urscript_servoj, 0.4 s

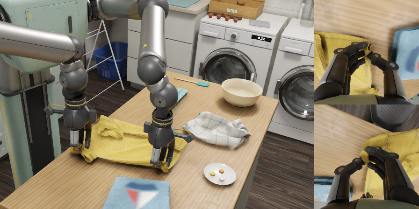R joints 113 32 -117 127 -67 8 54, 410 -130 59, -1 2 -100, -61 79 2, 1, tips 0 -8 143, 23 7 146, 0 11 146, -23 8 145. L joints 104 -5 -125 61 -65 29 -94, 624 4 39, -1 2 -100, 33 -95 -2, 1, tips 0 8 143, 23 -7 145, 0 -10 146, -23 -7 146. Torso joints 742. Base. Camera 1120 -639 708, -55 67 -50, 75 65 6
servoj([1.9682, 0.5547, -2.0335, 2.2121, -1.1622, 0.1311, 0.9446]) # right
rq_move(253) # right
set_thumb([0.000, -0.008, 0.143]) # right
set_index([0.023, 0.007, 0.146]) # right
set_middle([0.000, 0.011, 0.146]) # right
set_ring([-0.023, 0.008, 0.145]) # right
servoj([1.8191, -0.0802, -2.1887, 1.0579, -1.1374, 0.5135, -1.6388]) # left
rq_move(253) # left
set_thumb([0.000, 0.008, 0.143]) # left
set_index([0.023, -0.007, 0.145]) # left
set_middle([0.000, -0.010, 0.146]) # left
set_ring([-0.023, -0.007, 0.146]) # left
set_torso([0.742])
set_base([0.000, 0.000, 0.0000])

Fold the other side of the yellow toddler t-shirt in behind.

servoj([1.9901, 0.5251, -2.0068, 2.2258, -1.1899, 0.1498, 1.0213]) # right
rq_move(255) # right
set_thumb([0.000, -0.006, 0.142]) # right
set_middle([0.000, 0.007, 0.145]) # right
set_ring([-0.023, 0.007, 0.145]) # right
servoj([1.8331, -0.0531, -2.1711, 1.0913, -1.1339, 0.5045, -1.6332]) # left
rq_move(254) # left
set_thumb([0.000, 0.005, 0.142]) # left
set_middle([0.000, -0.006, 0.145]) # left
set_ring([-0.023, -0.006, 0.146]) # left
set_base([0.000, 0.000, 0.0002])
